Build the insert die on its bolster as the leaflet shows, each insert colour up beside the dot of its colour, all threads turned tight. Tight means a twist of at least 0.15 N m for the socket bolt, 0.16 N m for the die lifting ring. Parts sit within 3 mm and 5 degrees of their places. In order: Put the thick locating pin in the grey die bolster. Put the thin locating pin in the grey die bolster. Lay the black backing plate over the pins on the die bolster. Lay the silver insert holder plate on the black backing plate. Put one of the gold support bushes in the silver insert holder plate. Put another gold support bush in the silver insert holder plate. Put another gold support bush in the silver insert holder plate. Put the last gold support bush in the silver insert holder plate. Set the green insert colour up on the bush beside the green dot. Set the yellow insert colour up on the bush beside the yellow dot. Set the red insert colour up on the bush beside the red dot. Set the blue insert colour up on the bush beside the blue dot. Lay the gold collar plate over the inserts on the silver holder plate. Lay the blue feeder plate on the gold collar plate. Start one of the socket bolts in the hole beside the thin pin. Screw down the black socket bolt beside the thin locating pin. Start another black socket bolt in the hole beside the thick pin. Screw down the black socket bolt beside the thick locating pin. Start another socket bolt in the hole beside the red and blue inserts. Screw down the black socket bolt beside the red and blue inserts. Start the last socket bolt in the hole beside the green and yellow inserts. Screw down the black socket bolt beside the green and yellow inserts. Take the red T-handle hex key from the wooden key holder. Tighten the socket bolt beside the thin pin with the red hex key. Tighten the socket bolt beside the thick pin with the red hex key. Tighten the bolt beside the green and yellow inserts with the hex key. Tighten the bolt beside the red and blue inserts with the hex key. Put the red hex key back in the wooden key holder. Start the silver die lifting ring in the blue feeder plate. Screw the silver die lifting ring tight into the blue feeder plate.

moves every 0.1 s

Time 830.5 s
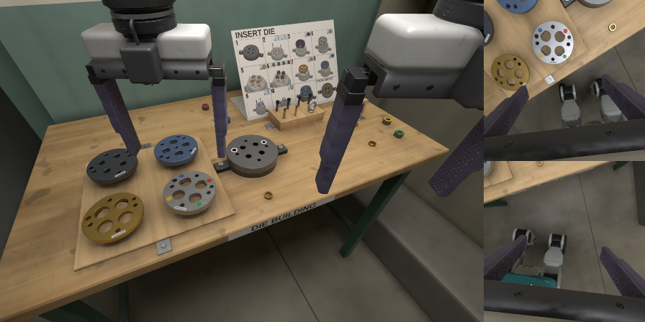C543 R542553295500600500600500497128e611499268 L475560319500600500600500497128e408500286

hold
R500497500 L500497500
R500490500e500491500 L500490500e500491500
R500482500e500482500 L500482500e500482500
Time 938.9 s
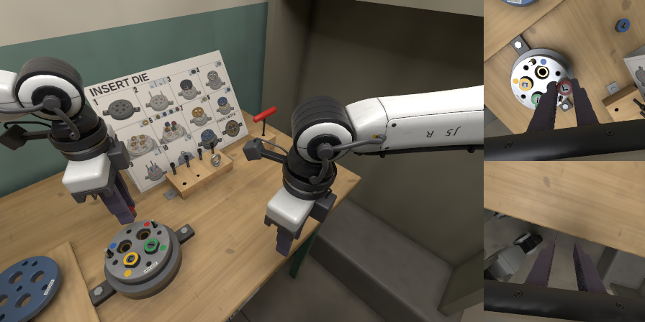C543 R523606304500600500561500579032e595524291 L444599314499600501479499598024e380524274

L522507484499533499500e508500509
L513513490499520499500e506503507
L505515496500509500500
L501514499500502500500
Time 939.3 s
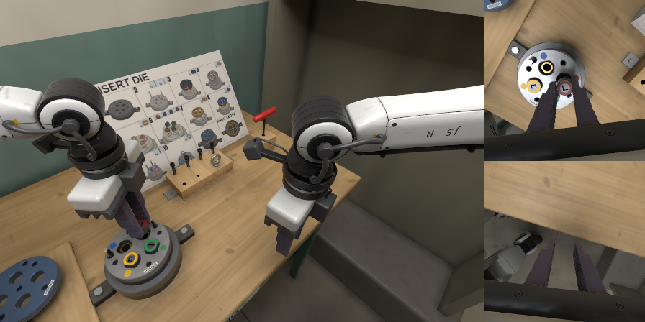C543 R523605304500600500561500579032e595524291 L449604311500600500505500600024e383525277

L500508500
L500503500
hold
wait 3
L499500500
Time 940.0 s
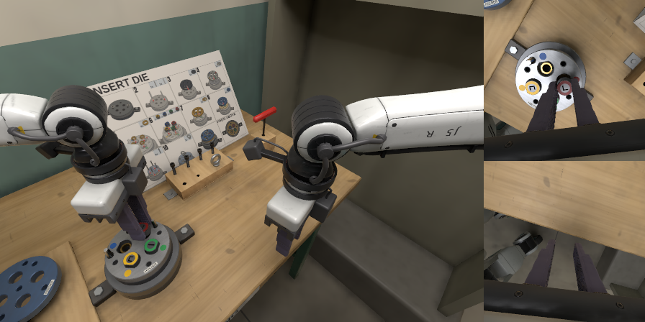C543 R523606304500600500561500579032e595524291 L449606311500600500505500600024e383526278

L498501500
L498503500500499500500
L499505500
L499507500
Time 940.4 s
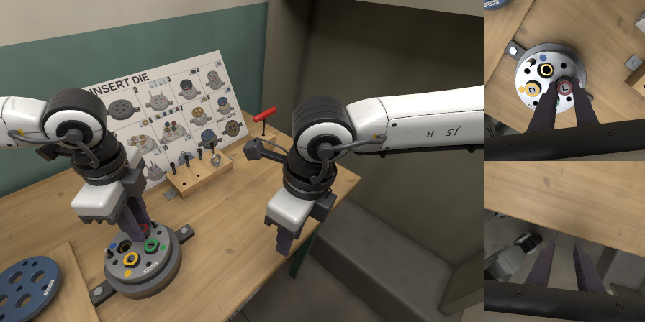C543 R523606304500600500561500579032e595524291 L448607311500600500504500600024e383527277

L500507500
L500506500
hold
hold
L500500500500500500510
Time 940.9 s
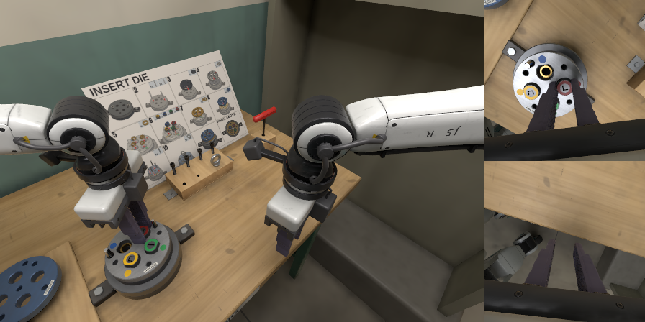C543 R523606304500600500561500579032e595524291 L448609311500600500504500600024e383528277

L500500500500500500508
hold
hold
hold
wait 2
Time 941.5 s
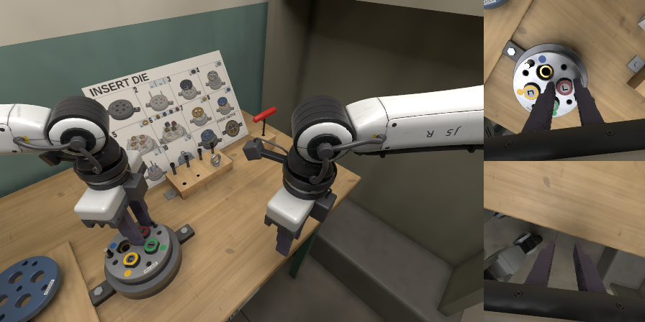C543 R523606304500600500561500579032e595524291 L448609311500600500504500600032e383528277

R500495500 L500491500
R500491500 L500483500
L499480500
R500498500 L496483501
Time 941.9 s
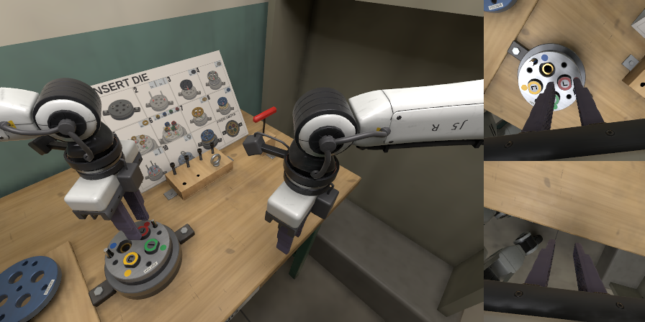C543 R523603304500600500561500579032e595523291 L448602311500600500504500600032e382526277

L487495504
L478508508
L477512507
L482509505
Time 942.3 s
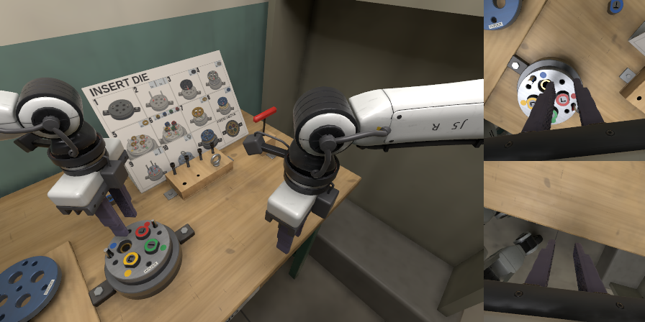C543 R523603304500600500561500579032e596523291 L441604313500600500504500600032e378528272

L490505503
hold
hold
hold
B500500503
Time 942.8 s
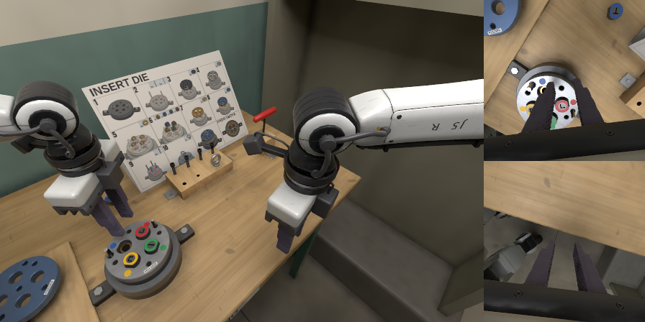C543 R523603304500600500561500579032e596523291 L438606314500600500504500600032e377529271

B501500510
B502500521
R499500500 L499500500 B502500532
B503500543
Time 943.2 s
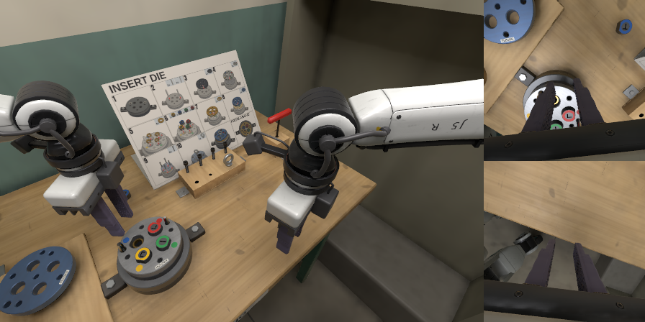C543 R523603304500600500561500579032e597523289 L438606314500600500504500600032e378528273

B504500552
R499500500 B505500559
L499500500 B505501566
B505501572
